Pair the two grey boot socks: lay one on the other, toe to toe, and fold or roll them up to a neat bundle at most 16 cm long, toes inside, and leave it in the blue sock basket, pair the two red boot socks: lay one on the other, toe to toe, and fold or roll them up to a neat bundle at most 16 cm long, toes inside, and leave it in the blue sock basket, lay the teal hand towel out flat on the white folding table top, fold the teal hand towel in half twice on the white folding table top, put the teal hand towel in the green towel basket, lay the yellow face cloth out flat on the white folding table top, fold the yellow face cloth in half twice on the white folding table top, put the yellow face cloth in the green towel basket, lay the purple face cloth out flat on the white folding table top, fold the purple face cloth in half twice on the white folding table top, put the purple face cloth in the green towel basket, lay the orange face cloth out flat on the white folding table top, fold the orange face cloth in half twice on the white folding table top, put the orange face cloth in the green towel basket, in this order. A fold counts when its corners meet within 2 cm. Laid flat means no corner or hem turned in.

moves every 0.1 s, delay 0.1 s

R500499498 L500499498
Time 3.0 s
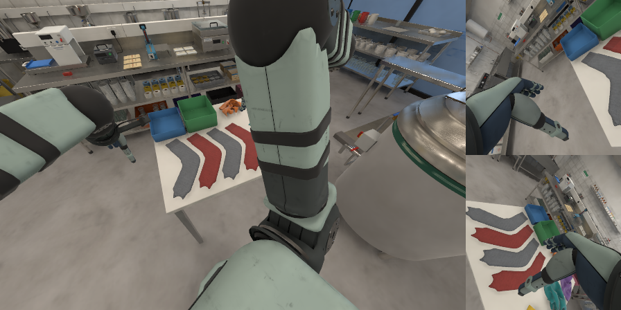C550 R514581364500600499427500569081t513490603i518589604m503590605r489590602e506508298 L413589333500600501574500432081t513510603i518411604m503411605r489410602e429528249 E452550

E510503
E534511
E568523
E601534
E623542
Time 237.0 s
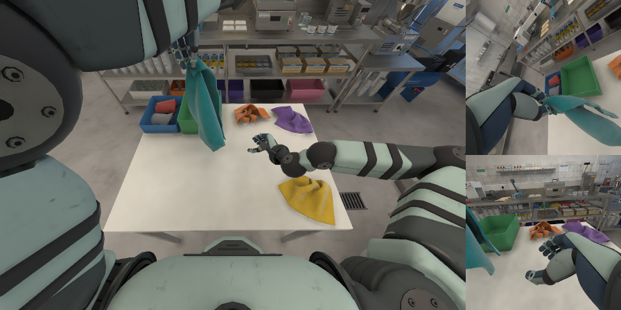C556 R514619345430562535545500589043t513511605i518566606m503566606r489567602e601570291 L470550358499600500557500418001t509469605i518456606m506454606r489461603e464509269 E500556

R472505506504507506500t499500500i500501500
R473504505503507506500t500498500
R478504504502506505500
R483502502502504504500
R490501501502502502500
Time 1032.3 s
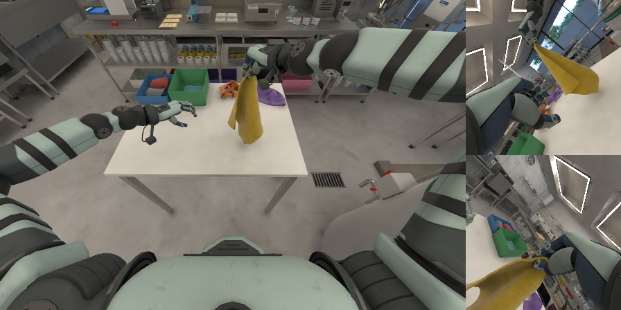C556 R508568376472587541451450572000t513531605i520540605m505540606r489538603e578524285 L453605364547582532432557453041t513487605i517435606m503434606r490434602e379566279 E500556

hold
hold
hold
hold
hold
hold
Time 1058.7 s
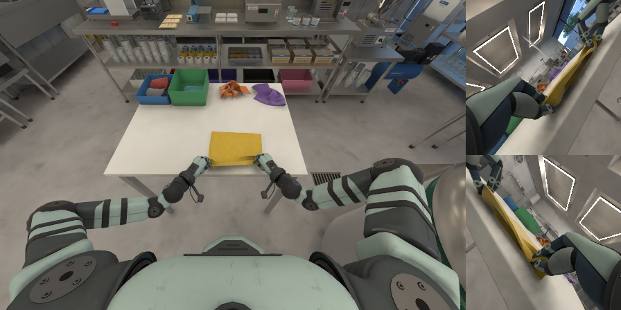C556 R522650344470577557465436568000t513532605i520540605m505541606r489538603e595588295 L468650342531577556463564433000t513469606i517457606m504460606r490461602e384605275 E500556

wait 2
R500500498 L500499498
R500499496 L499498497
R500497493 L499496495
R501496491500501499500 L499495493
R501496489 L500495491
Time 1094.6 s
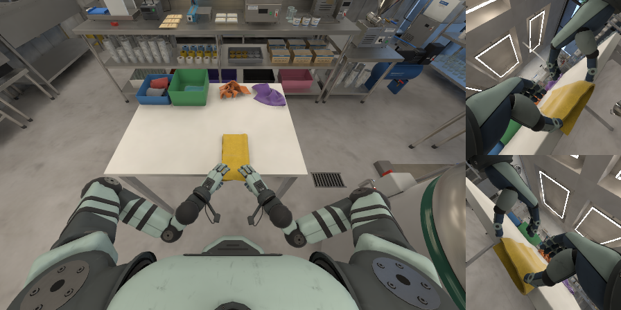C556 R506646322465570562466429561056t513505605i518573606m503573605r489574603e592613285 L486646324535573559463568437056t513495604i517427605m503426605r490426602e403609294 E500556

R498524500503500502500e498516486 L502524499505501497500e499520483
R499520500e498513488 L502521499503500498500e501516486
R499514500501500501500e499509491 L501514499502500498500e501511490
R500507500e500505495 L501507499e500506495
hold
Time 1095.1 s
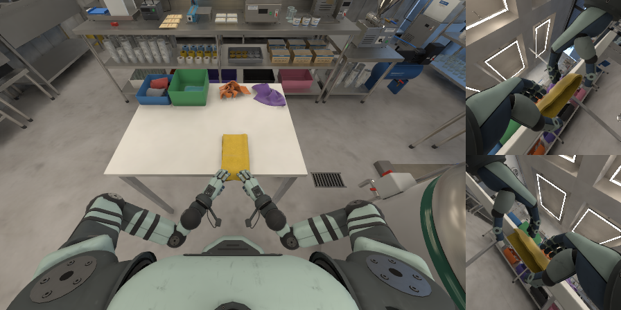C556 R506656323464567565467426559056t513505605i518573606m503573605r489574603e590621279 L486656323538567563466574442056t513495604i517427605m503426605r490426602e402619285 E500556

hold
hold
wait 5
R502500503 L500499502
R503500507501501500500e503499498 L501499506501499501500e500502498
R503500509e503500496 L502500508501498501500e501504496
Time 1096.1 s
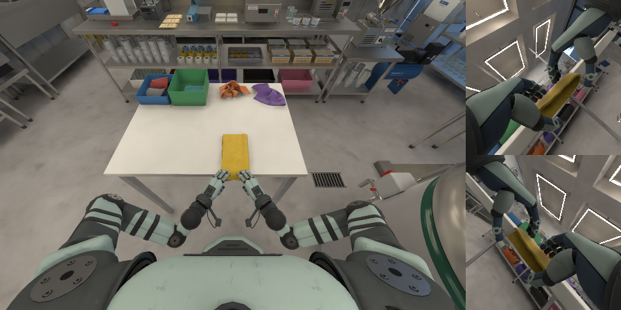C556 R506656323464567565468426559056t513505605i518573606m503573605r489574603e591621278 L486656324538567563466574442056t513495604i517427605m503426605r490426602e402619285 E500556

R503500508e503500496 L502501506e501504496
R502501505500501499500 L501501504e500502497
R501502501 L500502502e499503495
R499503500500500500500 L500502500e499504494
R499503500 L500503499e499504495
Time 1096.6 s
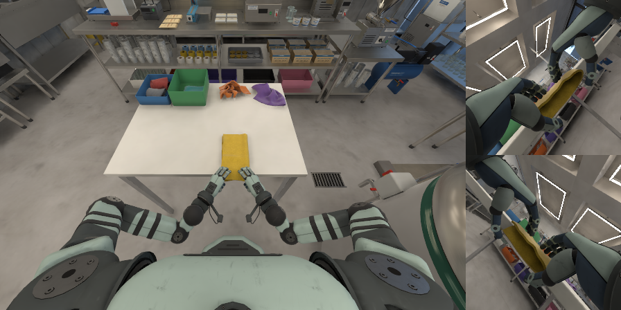C556 R507657327465567566468426559056t513505605i518573606m503573605r489574603e592621277 L487656327537567565466574442056t513495604i517427605m503426605r490426602e402621282 E500556

R500502501 L500502501
R500500502 L500500502
R500500503 L500499503
R500500503 L500500503
R500500502 L500500502
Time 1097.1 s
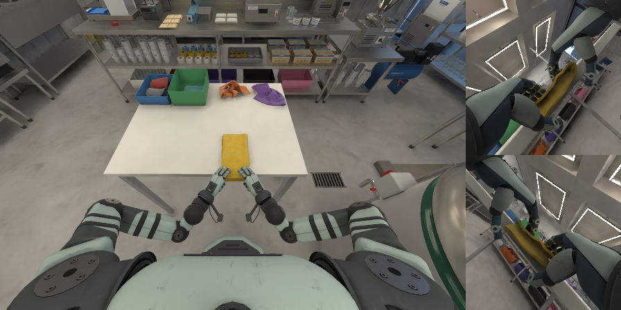C556 R507657328465567566468426559056t513505605i518574606m503574605r489574603e591621277 L487657328537567565466574442056t513495604i517427605m503426605r490426602e401621282 E500556

R500500502 L500499502
hold
hold
hold
R499498501t500504500i500497500m500496500r500497500 L501499500t500496500i500504500m500504500r500504500
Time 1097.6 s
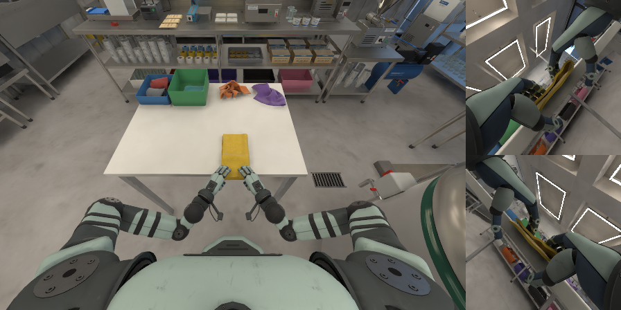C556 R507657329465567566468426559056t513505605i518574606m503574605r489574603e591621278 L487657329537567565466574442056t513495604i517427605m503426605r490426602e401621282 E500556

R498497502t500505500i500496500m500495500r500496500 L502498501t500495500i500505500m500505500r500505500
R498497502t500505500i500496500m500495500r500496500 L503497502t500495500i500505500m500505500r500505500
R498497501t500505500i500496500m500495500r500495500 L503497502t500495500i500505500m500505500r500505500
R497497501t500504500i500495500m500495500r500495500 L503498501t500495500i500505500m500505500r500505500
R497497501t500504500i500495500m500495500r500495500 L503498501500499499500i500505500m500505500r500505500
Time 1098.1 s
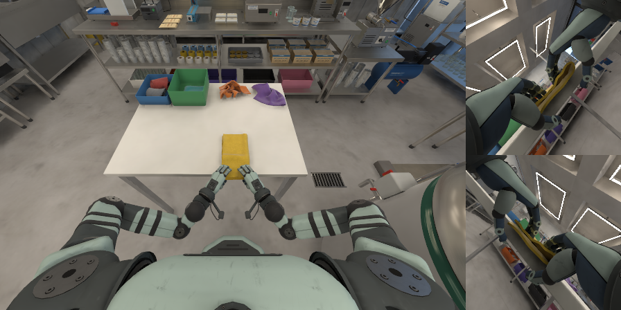C556 R506656330465567566468426559045t513511605i518569605m503568605r489569603e591620279 L488656330537567565466574442044t513489604i517432605m503432605r490432602e402620283 E500556

R497497501t500504500i500495500m500495500r500495500 L502498501t500496500i500505500m500505500r500505500
R498497501t500504500i500495500m500495500r500494500 L502497501t500496500i500505500m500505500r500505500
R499497500t500504500i500495500m500495500r500494500 L501497500t500496500i500505500m500505500r500504500
R500497498t500504500i500494500m500495500r500494500 L500497498t500496500i500505500m500505500r500504500
R500496497t500504500i500494500m500494500r500494500 L499496497t500496500i500505500m500505500r500504500
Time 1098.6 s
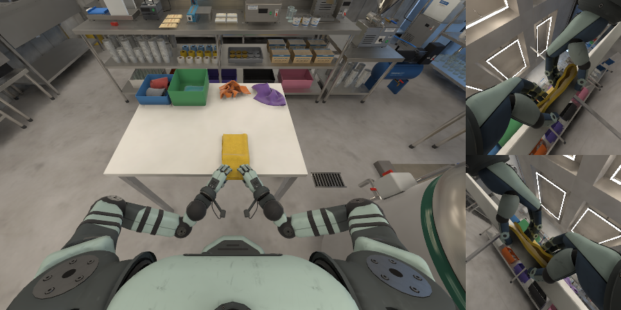C556 R505655331465567566468426559032t513517605i518562606m503561606r489560603e590620279 L489655331537567565468575442031t513483604i517439605m503439605r490439602e403621284 E500556

R501496497t500504500i500494500m500494500r500494500 L499496497t500496500i500505500m500505500r500504500
R501496497t500504500i500494500m500494500r500494499 L499496497t500496500i500505500m500505500r500504500
R501497497t499504500i500494500m500494500r500494499 L499497497t499496500i500505500m500505500r500504500
R501497498t499505500i500494500m500494500r500494500 L499497497t499496500i500505500m500506500r500504500
R501497498t500505500i500493500m500494500r500495500 L499497497t500496500i500505500m500506500r500504500
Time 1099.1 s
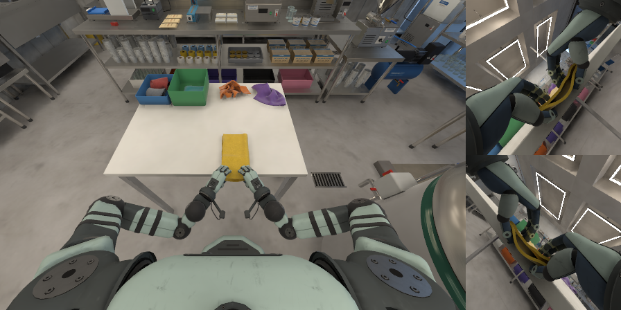C556 R506653330465567565468426559019t513522605i518553606m503553606r489552602e591619279 L488653330537567565467575442019t513477605i517446605m503446606r490445602e402620283 E500556

R501497498t500505500i500493500m500493500r500495500 L499497498t500496500i500506500m500506500r499504500
R501497497t500505500i500493499m500493499r500494500 L499497498t500495500i500506500m500506500r499504500
R501497497t500505500i500492499m500493499r500495500 L499497498t500495500i500506500m500507499r500504500
Rt500506500i500492499m500492499r500494500 L499498498t500495500i500507499m500507499r500504500
R501499498t500507499i500492498m500493499r500494500 L499498498t500494500i500508499m500507499r500504500
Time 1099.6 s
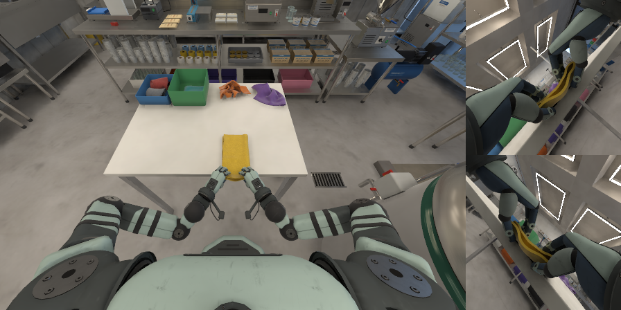C556 R506652329465567566468426559007t513527605i518546607m503546607r489544602e592619279 L488652329537567565468575442007t513472605i517453606m503453606r489451602e401620283 E500556

R501499499t500507499m500492498 Lt500493499i500508498m500507499r500504500
Rt501513496i499492497m501494497 Lt500493499i500508498m500508498r500505500
Rt501521493i498488495m501492495r501498499 Lt500490497i499507498m501506497r500506500
Rt502527489i497484493m501490494 Lt501482494i499511496m501508496r500507500
R501500499t502526490m501490495 L499500500t502474490i498515494m502510494
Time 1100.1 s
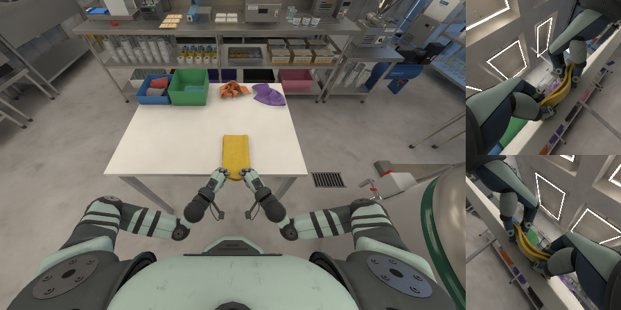C556 R506651329465567566468425558003t513528606i519543606m503544607r489540603e592619279 L488651329537566565468575442004t513472606i518455606m503455607r489458602e401620283 E500556

Lt502474490
L499500499t502475490
Ri497484493 Lm500511495
R501501499
R501501499499500500500 Lt501475490
R500499499 L501498499499500501500
R499496499498500500500 L502494499498501501500
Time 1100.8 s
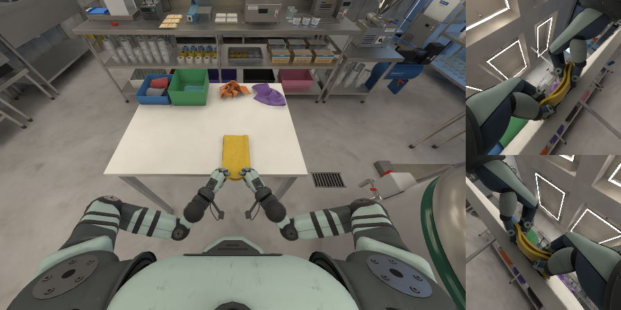C556 R506651329464567566468425559002t514530605i520544606m503544607r489539602e592619279 L488651329537566565468575442002t514471606i520456606m506456608r489461603e401620283 E500556

R499489500495501500500 L502488500496501500500
R499483502493501500500 L502482501494501500500
R498478505492500500500m501490495 L501477504492500500500i496514494
R499475507491499500500 L501475507491500500500
R499476509489499500500 L501477509489501500500e488471511
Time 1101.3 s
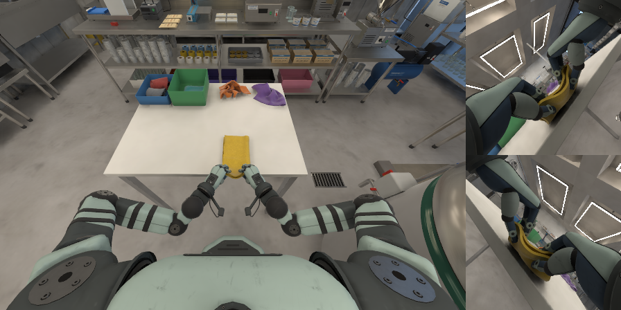C556 R506645330465572559469431566001t514530605i520544606m503544607r490539602e594614282 L489645330537572558467569436002t514471606i520457606m506456608r489462602e399614286 E500556

R499479511488499500500 L501479510488501501500
R498481512487499500500 L500481512487501501500
R499483514486499500500 L501483514487501500500
R500485516486500500500 L500486515486500500500e495440516
R502489516486500499500e498450515 L498489516486500501500e501445514
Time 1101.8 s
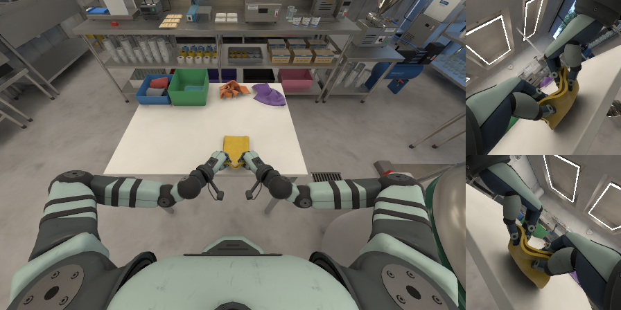C556 R505634336464583542468446578001t513530605i520544606m503544607r490539602e600594288 L489634336537583542466554423002t514471606i520457606m506456608r489462602e393594293 E500556

R501492516485500499500 L497492517485500501500i496514494
R502495516485500499500 L498496516485500501500
R501496516485500500500 L498496517485499501500
R501496517485500500500 L499497517485500501500
R500497517485500499500 L500497518485500501500
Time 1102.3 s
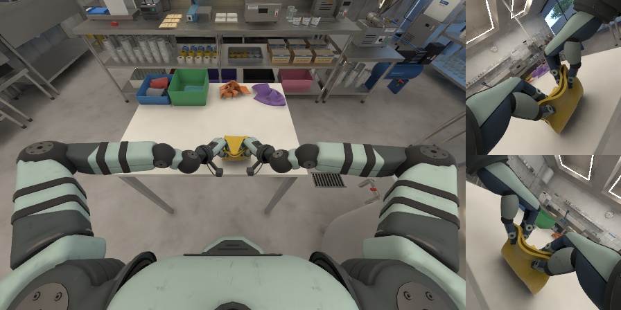C556 R506630345464591521469467589001t513530605i520543606m503543607r490539602e597574295 L489630345537591520466533412002t513471606i518457606m506456607r489462602e396573299 E500556

R500497518485500499500 L500497518485500501500
R500498518485500500500 L500497519485500501500
R500498518486500500500 L500499519486500501500
R500500519486500499500t502525490 L500501520486500500500
R500503521486500499500 L500503521486500500500
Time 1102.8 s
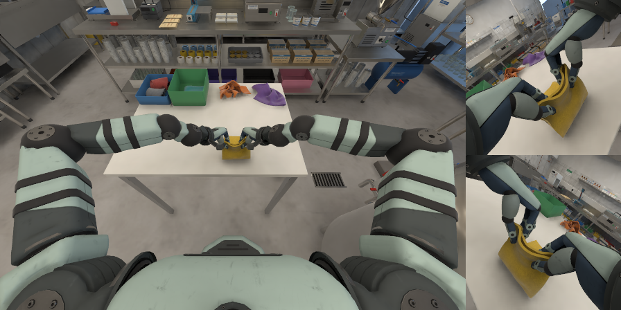C556 R506630354464593496469492595001t513529605i520543606m503543607r490539602e590567300 L489629354536593495466508406002t513471606i518458606m506457607r489462602e403566304 E500556

R500507521487500500500e478504513 L500507521486500500500
R500511521487500500500e475509514 L501511521487500501500
R500514520487500500500e473509514 L501514521487500501500
R500515518488500500500e470506513 L500515519488500500500
R500517515489500499500 L499518517489499500500
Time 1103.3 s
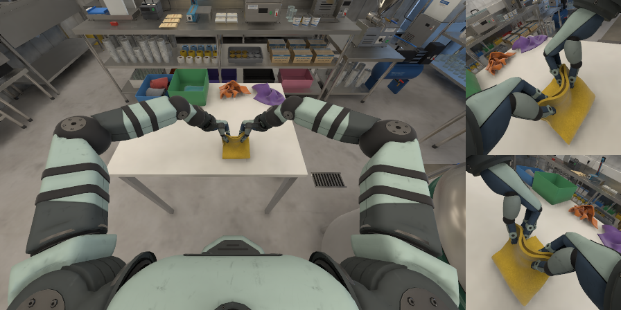C556 R506634364464589472469517593001t513529606i520543606m504543606r490539602e578569307 L489634365535589471466484407002t513472606i518458605m506457607r489462602e416567309 E500556

R500518514490500499500 L500519516490499500500
R500518513492500500500 L500518513492500500500t503473489
R500517511494500500500 L500517511493500500500
R500511508496501500500 L500511509496500500500
R500506505 L500506505498500501500
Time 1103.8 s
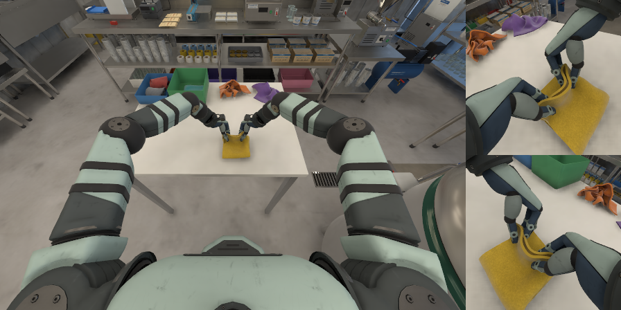C556 R506643371464583457469533589001t513529606i520542606m504543606r490539602e562572312 L489643373536582456466468412002t512472606i518458605m506457607r489462602e432572313 E500556

R500502502500500500500 L500502501
R500500499
hold
hold
hold
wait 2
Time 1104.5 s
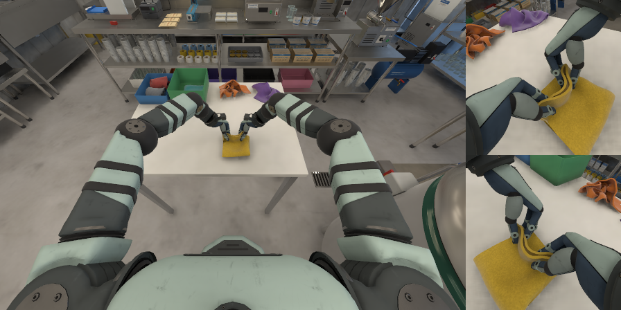C556 R506644373464582456469534589001t513529606i520542606m504543606r490539602e559573312 L489644375535582454466466412002t512472606i518458605m506457607r489462602e437574314 E500556

R501500497499500500500 L500499497
hold
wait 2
R499499499 L499499499500500499500
R499499499501500500500 L499499500
R499499499 L499500500
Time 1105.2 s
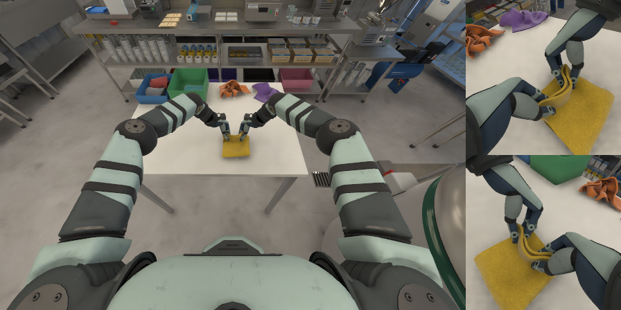C556 R506645373464581455469535588001t513529606i520542606m504543606r490539602e558574312 L489644375536582454466466412002t512472606i518458605m506457607r489462602e437574314 E500556

L500500500
R500499500 L500500501
R499499500 L500499501
hold
hold
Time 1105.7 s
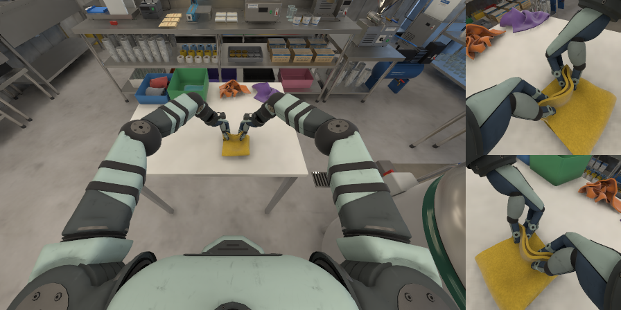C556 R506645374464582455469534589001t513529606i520542606m504543606r490539602e557574312 L489644376536582454466466412002t512472606i518458605m506457607r489462602e439575314 E500556

hold
Rt502522491i497488495m500493496r500501500 Lt502476491i498511495m499508495r500498500
Rt501511495i498498498m500501498r499508501 Lt501488495i499501498m498500497r500493501
Rt500498499i498510500m500510499r499514501 Lt501501498i500489501m498489500r499485501
Rt500493499i498514500m501510499r500514500 Lt501507499i502486501m498486500r499484500
Rt501492500i499516500m500513500r501509499 Lt501508499i501487499m499488499r500488500
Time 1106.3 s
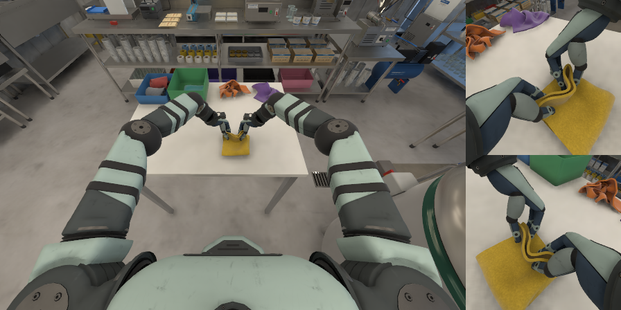C556 R506645374464582455469534589006t512528605i518546606m503548605r489548603e557574312 L489644376536582454466466412007t512471604i517452606m504451606r489452603e439575314 E500556

Ri499510499m500508500r501507499 Lt500507500i501493499m500494499r501493499
Rt500498500i500503499m500504500 Lt500503500i500498499m500499499
hold
Ri500499500 Li500501500
Lt500499500
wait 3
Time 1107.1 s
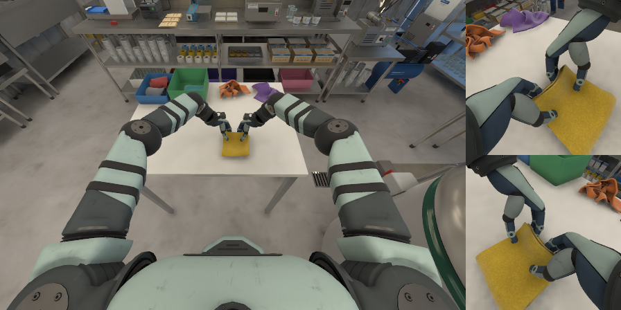C556 R506645374464582455469534589023t513522605i517557605m503557605r490557602e557574312 L489644376536582454466466412022t513478604i518443605m503443605r490443602e439575314 E500556

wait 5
Rt500496500i500503500m500504500r500504500 L499499498t500504500i500496500m500496500r500496500
R501498499t500493500i500507500m500507500r500508500 Lt500508500i500493500m500493500r500493500
Rt500490500i500510500m500510500r500510500 L499498498t500511500i500490500m500490500r500490500
R501498499t500489500i500511500m500511500r500511500 Lt500512500i500489500m500489500r500489500
Rt500491500i500509500r500508500 L499498499
R501498499i500505500m500505500 Li500495500m500495500r500495500
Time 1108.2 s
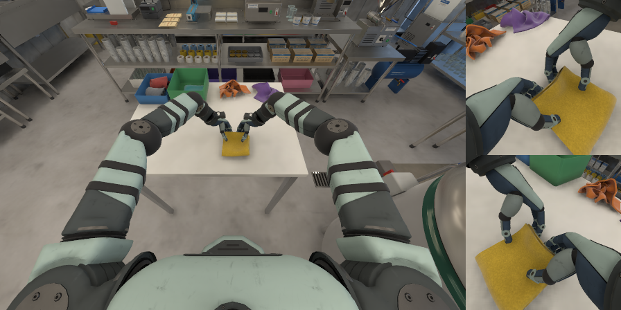C556 R506644374464582455469534589045t512511605i517568605m503568605r490569602e557573313 L489644377536582454466466412045t513490604i518432605m503432605r490431602e439574314 E500556

hold
R501498499 L499498498
hold
R500498499 L498498498
R500498499 L499498498
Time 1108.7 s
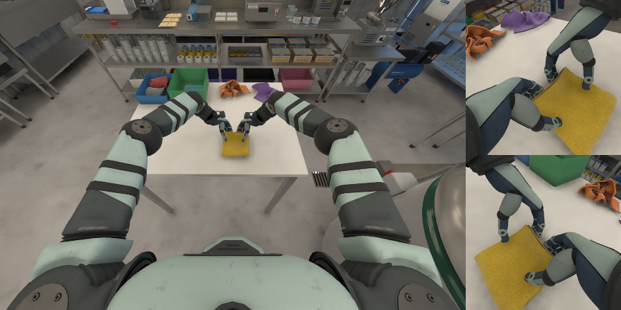C556 R506644375463582455469534589052t512507605i517571605m503572605r490572602e557573313 L489644377536582454466466412052t513493604i518429605m503429605r489428602e440574314 E500556

R501498499 L499498499
R501498498
hold
hold
hold
R500499500 L500499499
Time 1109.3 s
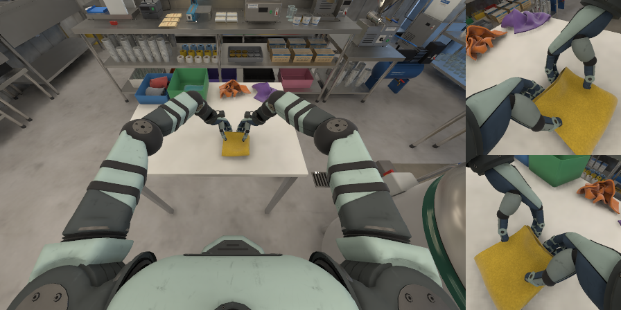C556 R507643375464582455469534589052t512507605i517571605m503572605r490572602e557573313 L488643377536582454466466412052t513493604i518429605m503429605r489428602e440574314 E500556

R500499503 L500499501
R500500506 L499500503
R500499508 L499499505
R502494508501500500500 L498494506
R503488506501499499500 L497489504
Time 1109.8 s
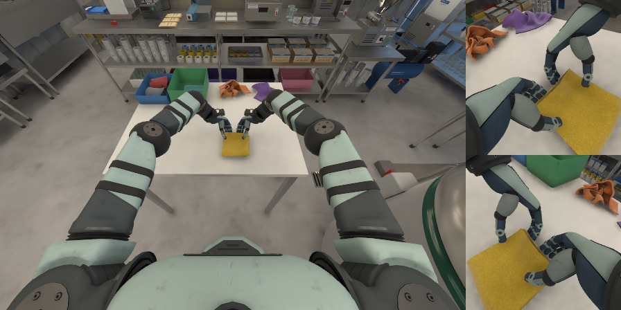C556 R507643379463582455469534589052t512507605i517571605m503572605r490572602e551574313 L488643380536581454466466412052t513493604i518429605m503429605r489428602e445576314 E500556

R504487503503497497500 L497486502503502503500
R504488500506494494500 L497487500506505506500
R505489498508493492500 L497489498507508508500
R505490498508492492500 L497490498508508508500
R505491498508492492500 L497491497508508508500
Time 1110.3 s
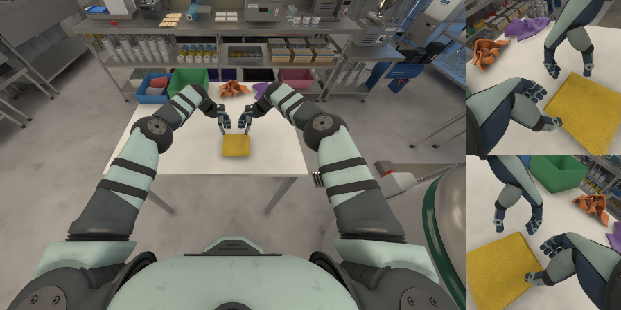C556 R509637381475588460464530588052t512507605i517571605m503572605r490572602e549570313 L486638382525588458462469413052t513493604i518429605m503429605r489428602e448572314 E500556

R505492499508492491500 L495492497508508509500
R505493498508492491500 L495493497508508509500
R505494498508492492500 L496494496508508508500
R507495498509492495500 L495495496509509505500
R507496497509491499500 L493495496510509501500
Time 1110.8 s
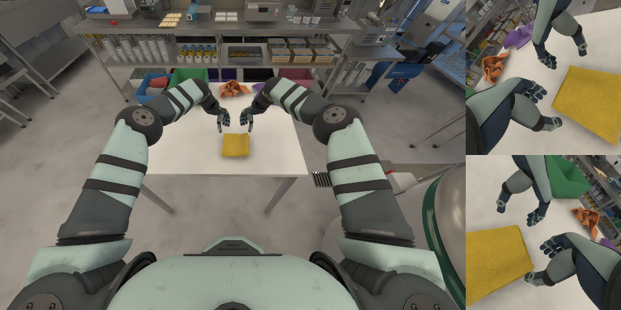C556 R513634382494596471455523586052t512507605i517571605m503572605r490572602e551563312 L484634382506595470453476415052t513493604i518429605m503429605r489428602e444564313 E500556

R508496496510490501500 L492495495510509499500
R509496495510490501500 L491495494511510498500
R509495495511490501500 L490496494511510498500e471499496
R509496494510490502500 L490496494510510498500e474502496
R509497494510491502500e525505494 L490497494510510499500
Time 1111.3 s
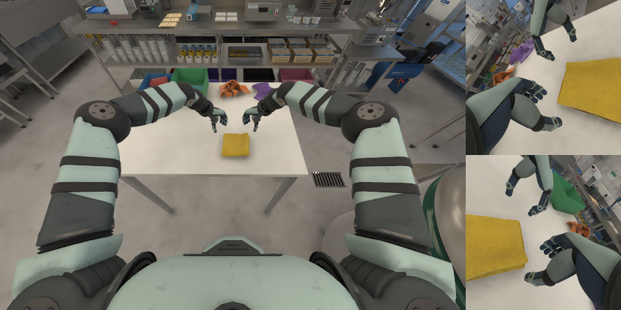C556 R517632381497599489440507579052t512507605i517571605m503572605r490572602e565559310 L479632381504599488438493422052t513493604i518429605m503429605r489428602e429559312 E500556

R510498494510491502500e524504493 L490497494510510498500
R510499494510490502500e521503493 L491498495510509498500
R509498495509490503500e519504493 L492499495509510497500
R509500496508490505500e518510494 L492501496507510495500
R509502496506489506500 L492502496506511493500
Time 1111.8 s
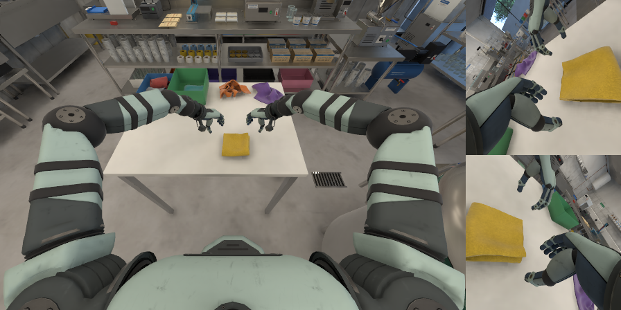C556 R522632379493600506427491567052t512507605i517571605m503572605r490572602e578560306 L475632380507600505425508434052t513493604i518429605m503429605r489428602e416560308 E500556

R509504497505489507500 L493504497505511493500
R509505497505489507500 L493505497505511493500
R507506497505490507500 L494506497505510493500
R506506497504491506500 L495505497504509493500
R504505497503494504500 L496504497502506495500
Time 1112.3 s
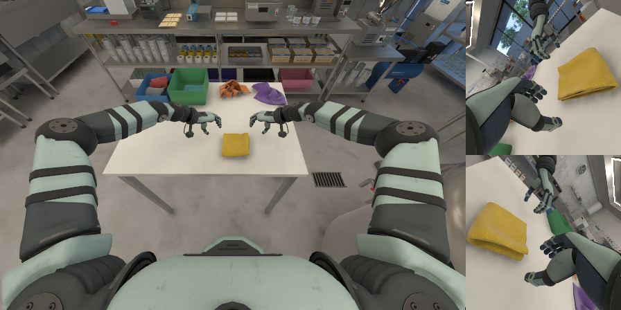C556 R525634378479597513417476551052t512507605i517571605m503572605r490572602e585566303 L472634379521597511416524451052t513493604i518429605m503429605r489428602e408565306 E500556

R503502498502496503500 L498502498502503497500
L500501498501502499500
hold
L500499499
hold
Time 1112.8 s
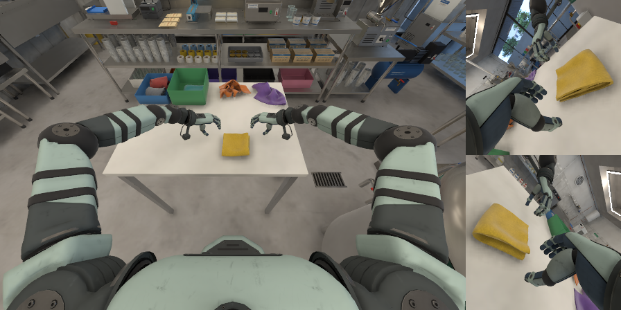C556 R527635378475596514416472546052t512507605i517571605m503572605r490572602e587569302 L471635378525596512414527456052t513493604i518429605m503429605r489428602e407568306 E500556

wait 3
R499499499 L500499500
hold
L500499499
hold
hold
R501498496500501500500t500497500i500503500m500503500r500503500 L502499498
R503497494500502500500t500493500i500507500m500507500r500507500 L505498497500502501500
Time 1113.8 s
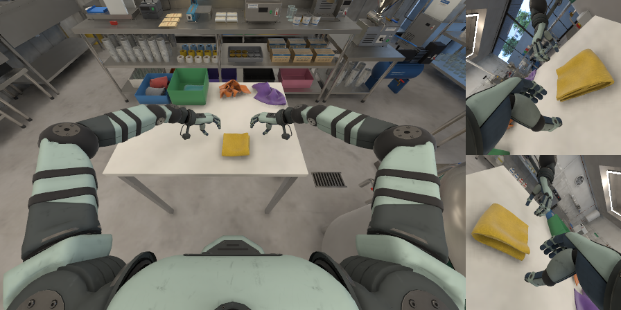C556 R526635378475596514416472546052t512507605i517571605m503572605r490572602e586569302 L471635379525596512414527456052t513493604i518429605m503429605r489428602e407568306 E500556

R505496489500505500500r500507500 L510497496499505502500
R507495485500507500500 L514496495499506503500
R508494481500508501500 L518497494499507504500
R509493479500509501500 L520498492499509505500
R509495478500510500500 L521498492499510505500
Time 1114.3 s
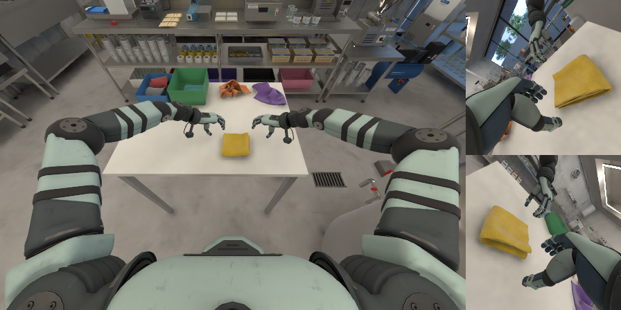C556 R529633372476596516420471553065t512501605i518578605m503578605r490579602e594566297 L477634377522597509410523463052t513493604i518429605m503429605r489428602e412566308 E500556

R508495478500510500500 L521498492499510504500
R507497478501509501500 L521499492499510505500
R507498478502509502500e518508482 L521501491499510505500
R506500477503509503500e518511481 L524503489499510505500
R505501476504509504500e517509480 L525506488499510506500
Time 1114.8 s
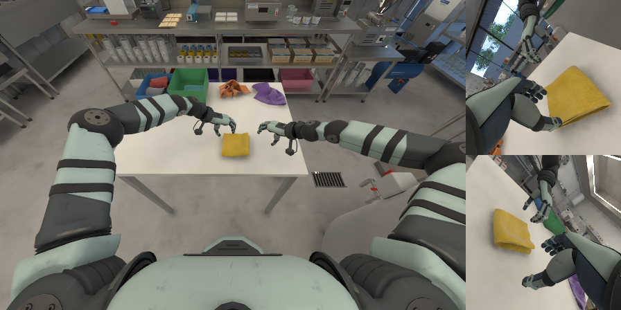C556 R533632362478595522432469566065t512500605i518578605m503578605r490579602e604566287 L488634373514599503403514480052t513493604i518429605m503429605r489428602e424564311 E500556

R503500476504508504500 L523508488499511506500
R502499476504508504500 L520509490500511506500
R501500476504508504500 L513510493500509505500
R500501476505508504500 L507510496500508504500
R499502476506507505500 L502510498500505502500
